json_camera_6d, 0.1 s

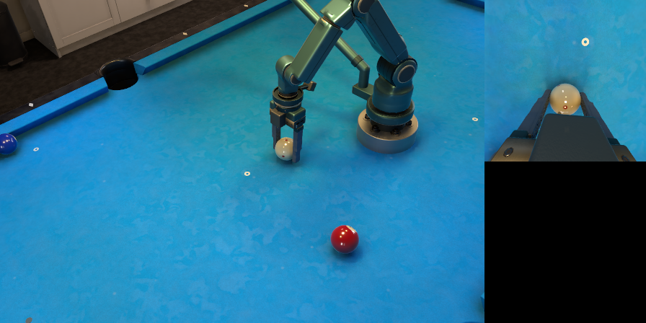R 110 -27 1177, 4 75 66, -65 -48 59, 57. Camera 815, -8 -73 -68
{"arm": {"position": [0.110, -0.027, 1.177], "rotation": [-0.757, 0.454, -0.470, -0.653, -0.479, 0.587], "gripper": 0.057}}

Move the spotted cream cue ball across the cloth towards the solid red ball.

{"arm": {"position": [0.105, -0.045, 1.148], "rotation": [-0.757, 0.454, -0.471, -0.652, -0.479, 0.587], "gripper": 0.053}}
